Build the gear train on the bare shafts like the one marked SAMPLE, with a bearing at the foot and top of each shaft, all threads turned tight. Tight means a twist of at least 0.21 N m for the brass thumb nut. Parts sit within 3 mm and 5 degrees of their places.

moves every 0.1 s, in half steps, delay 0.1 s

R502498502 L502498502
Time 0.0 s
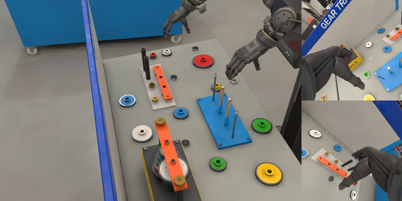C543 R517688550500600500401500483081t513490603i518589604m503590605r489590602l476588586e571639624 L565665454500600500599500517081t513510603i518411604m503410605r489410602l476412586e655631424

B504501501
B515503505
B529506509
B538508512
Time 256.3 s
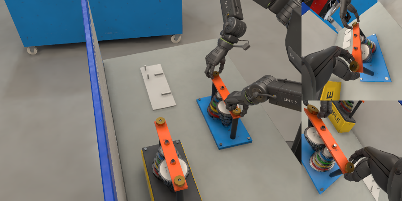C543 R554715512500600501422501437037t512514604i520564605m505564605r492533553l482534547e579646598 L566715458501600498570498429037t513485605i520435605m505436605r492466552l482466547e629646389

R498498500498388500500r500500502l501499502 L496494502502372504500r500500502l500500501
R498498500496384500500 L494494501501366506500l500500501
R498498500496380500500l500500501 L496494504501362506500l500500501e415452584
R500496500496376500500l500500501 L498496504500360504500r500501501e415414624
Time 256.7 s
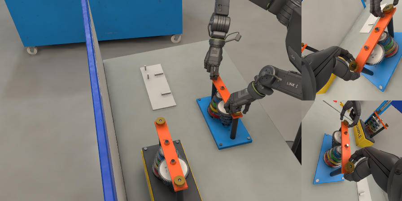C543 R554715512500600502474502404036t512515604i520564605m505564605r492533555l482533549e580654604 L566715458502600500599498490036t513485605i520436605m505436605r492466555l482467548e623646393

R502496498496374500500 L500496502498360502500l501500501e428386664
R504496498494374499500 L502498498496360502500e445380690
R504496498496374498500e449522425 L502496496496358502500e461400689
R504498498496384498500e454506419 L502494496496368502500l500500501e469442656
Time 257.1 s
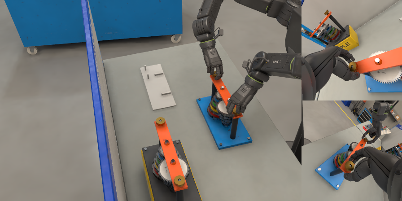C543 R553715513500600502542502409036t512515604i520564605m505564605r492533555l482533550e573662598 L566715459501600502577498563036t513485605i520436605m505436605r492466556l482467549e611630415

R504498496498418500500 L502494498496406502500
hold
L502498498500480500500
L504498498500494500500
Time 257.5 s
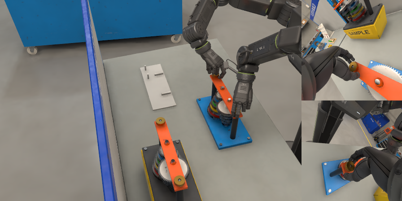C543 R553715512500600500582500442036t512515604i520564605m505564605r492533555l482533550e567663588 L565715458500600500529500596036t513485605i520436605m505436605r492466556l482467550e607623434

hold
Ri500499500m500499500 L502500500t500499500m500501500
R502498500500502500500t500505500i500495500m500495500 L502500500500502500500t500494500i500505500m500505500
R502498498500506500500 L502500500500506500500
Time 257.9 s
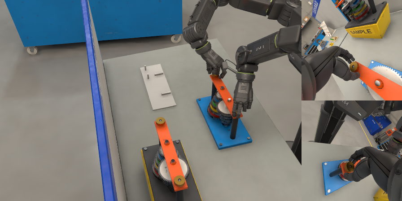C543 R554715512500600500583500444036t512515604i520564605m505564605r492533555l482533550e567663587 L566715458500600500526500596036t513485605i520436605m505437605r492467556l482467550e607623435

R502498498500512500500i500495500m500495500 L502500500500512500500t500495500i500505500m500505500
R502498500500518500500t500504500i500495500m500495500 L502498500500518500500t500495500i500505500m500505500
R502498500500542500500t500504500i499500500e515492528 L502498498500544500500t500496499i500502500m500502499
R502498500500574500500t500504500m500500499 L502498498500580500500t501488497i499505499m500505498r500500498l500500498
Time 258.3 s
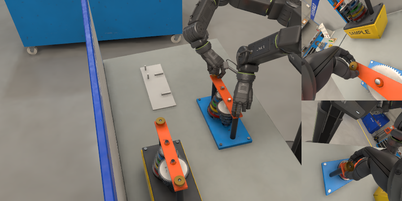C543 R554715512500600500580500439026t513520604i520559606m505558606r492533555l482533550e568663589 L566715458500600500532500595026t513480605i520442605m505442606r492467556l482467550e607622434

R502500500500600500500t501504499i499496499m500497498 L502500500500610500500t501480493i499508497m500508496
R502498500500614500500t502511497i499490498m500492497r500501498l500501499e548472565 L504500500502626500500t501479493m500509497r500500497l501500498e539540367
R502498500500620500500t503518494i499487497m500488496r500500497l500500498 L504498500502632500500t500478493i499508498m500510497l501499498e543588325
R502498498498622500500t503518494i499487497m500487496l501500498 L502498498502634502500i499509498r500500498e553630308
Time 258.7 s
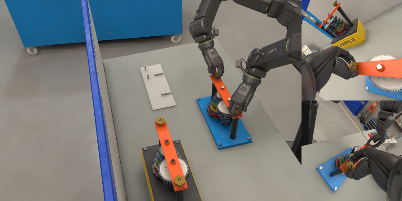C543 R554715512500600501542501409024t512522604i520559605m505559605r492534555l482533550e573660597 L566715458501600500575499566022t514478604i520444605m505442605r492467554l482467548e612623423

R502498500498624500500r500500498l501500498e539448528 L502498498502634502500t500480494m500511496r500500498l500500498e567638332
R504496500496622500500m499490497r500500498l501500498e527466515 L502498498500632504500r500500498l500500498e575620369
R504496500496620502500t503519494m499491497r500500498l500500498 L500498498500632502500e569592408
R504496500496618502500r500500498l500500498 L500498498502630502500t501480493r500500498l500500498
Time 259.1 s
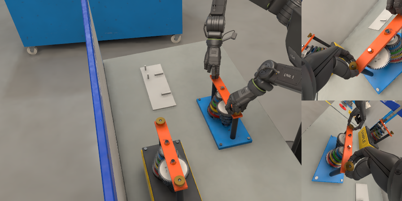C543 R553715512500600502473502404022t512522604i521557605m506556605r492534552l483533547e580652603 L566715458502600500600498495022t513478604i520444605m505442605r492467551l482466546e622643395

R502496498498618502500 L500498498502628502500e530558463
R502496498498618502500r500500498l500500498 L498498498504628502500
R502496496498620502500 L498498500504628502500t500480493r500499498l500499499
R500496496500620502500e465444390 L498498500504632500500
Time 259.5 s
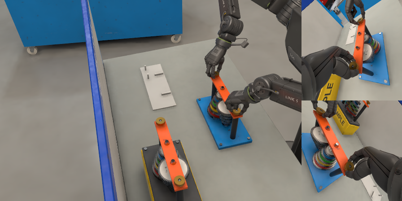C543 R554715513501600501419502441022t511522604i521557606m505556605r492533550l482533545e578648598 L566715458501600498570497429022t514477604i520443605m505443605r492467549l482466544e628653387

R500498496500622502500r499501499l500501499e482410360 L500498502506634501500
R500498496502622502500e504388336 L500498502506636499500
R500498498504624502500e527386324 L500498502504636498500t497480493i498510497r500499500e413524552
R500496498504624502500t507520494r500501499l500501500e544400323 L502498504504636496500e407500567
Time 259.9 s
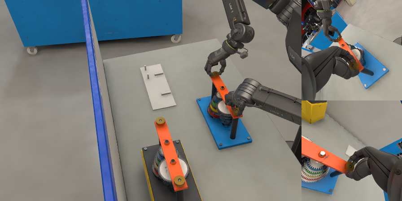C543 R554715512501600499400502505022t510522604i521556605m505556605r492534548l482534543e574636579 L566715458499600498503498400022t515477604i520443605m505443605r492466548l482465543e621662388

R500496498504608502500e545428354 L502496504502616496500e421472571
R500496498502570502500 L500496504502576496500
L500496504500538498500t499481494r499499499
hold
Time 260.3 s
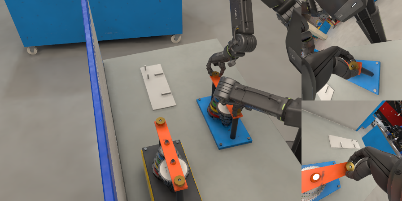C543 R554715512500600500421500561022t510521604i521556605m505556605r492535547l482535543e581623555 L566715458500600500441500419022t513477604i520443605m505442605r492465548l482465543e608661398

hold
Rt508521494r500501499
Rt507517495i498492497m500493497 Lt499484495i499508498m500509497
R500496498500494498500t503506499i499497499m500497499r500501500 L502496504500492500500t500494498i500503499m500504499
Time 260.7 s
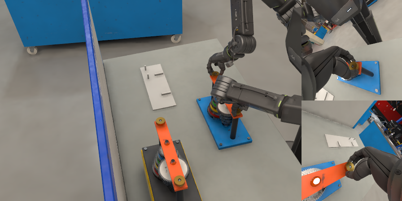C543 R554715512500600500424500565022t510521604i521556605m505556605r492535547l482535543e581622554 L566715458500600500436500423022t513477604i520443605m505442605r491464547l482465543e607660399

R498496498500484500500t499500500i500501500m500501500r500499500 L502498504500482500500t500501500i500499500m500499500
R498498498500452500500t499499500m500501500e505492529 L502498504500448500500t500501500m500499500e530490477
R500498500500418500500t500499500i501502500m500502500r500499500 L502498502500410500500t500501500i499498500m500498500
R504500500500392498500t501499500i500503500m500502500e485528609 L502498502500382500500t500502500i500498500m500498500e573476451
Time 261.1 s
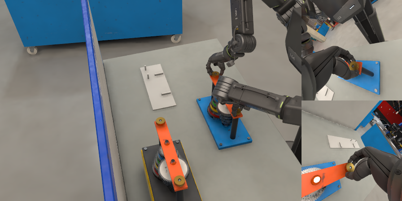C543 R553715512500600500418500557026t509518604i520557605m505557605r492535547l482535543e582622555 L565715458500600500445500417026t513479604i521441605m505441605r491464547l482465543e609659397

R506498503500382500500t501497499i500506500m500505500r500500501l500500501e467574655 L504498502500370500500t500506500i500496500m500495500r500500501l500500501
R506500503500378500500t502496500m500505500e460616681 L502496504502366500500i500495500m500495500r500500503l500502502
R501500506500378502500t502497500r500499504l500498504e476632679 L502496504502366500500m500497500r500501503l500501502e569458475
R499498506498384504500t502499500l500499503e499618651 L501496506504372500500i499500500m500501500r500502505l501501504e553454489
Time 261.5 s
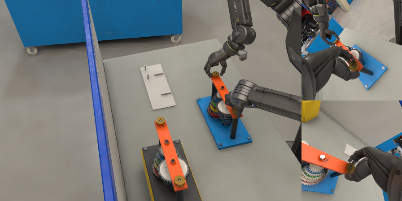C543 R554715511501600500400501497034t510515604i521562605m505562605r492535548l482535544e578630577 L565715457500600498512498401035t513484604i520436605m505436605r491464548l481465544e622654390

R499498506498390504500t501501500e514596620 L506496505504378500500e534462499
R500498504498390502500r500501503l501500501e521574591 L508496505504380500500r500500503l500500503e512488499
R500500504500386500500i499500500r500501503l500500501 L504496502502376502500r500500502e488508503
R498498502498380500500r500500504l500500501 L498496502502368504500t499500500l500500501
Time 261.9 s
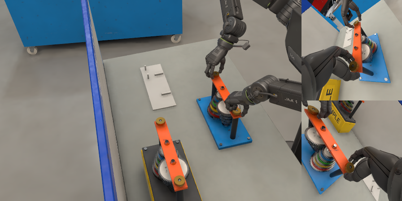C543 R554715512501600501423501437036t512515604i521563605m505563605r492534552l482534547e579646598 L566715458502600498574497433036t513485604i520436605m505437605r491466553l482467548e629648388

R498498500496378502500r500500502l500500501 L494494501501364506500r500500502
R496496500496378502500m501500500l501499502 L494494501501362506500l501500501e421458571
R498496500496378500500 L496494504499362506500e413420608
R500496500496376498500l500500501 L498496502498364504500e421386647
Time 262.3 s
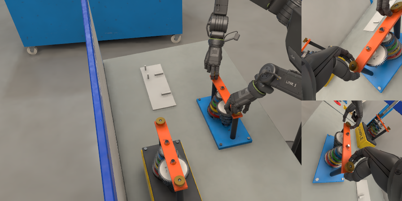C543 R554715512500600502480502402036t512515604i520563605m505563605r492534555l482533549e580653603 L566715458502600500600498501036t512485604i519436605m505437605r491466555l482467549e621647393

R504496498494374497500l500500501 L500498500496364502500l500501501e436374677
R504498498494374497500 L502496496496362502500e455384693
R504498496496374500500e450520421 L502494496496360502500e466416680
R504498496498396500500 L502494498496384502500
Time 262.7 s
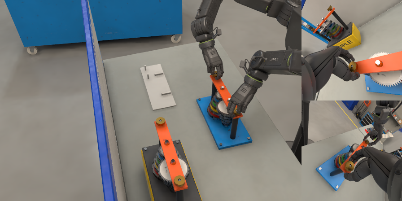C543 R553715513500600501548501413036t512515604i520563605m506563605r492534555l482533550e572661597 L566715459501600501571498570036t512485604i519436605m505437605r491466556l482467550e610628418

R504496496498434500500 L502496500498426502500
hold
hold
hold
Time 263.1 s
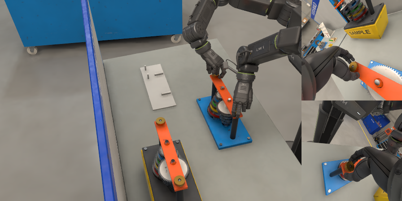C543 R553715512500600500582499443036t512515604i520563605m506563605r492534555l482533550e567663588 L565715458500600500528500596036t512485604i519436605m505437605r491466556l482467550e607623434

L502498500
Rt500503500i500497500m500497500 Lt500497500i500503500m501503500
R500500498500504500500t500505500i500495500m500495500 L500500498500504498500t500495500i500505500m501505500e502498504
R502500498500508500500i500495500m500495500 L502500498500508500500m500505500e502496502
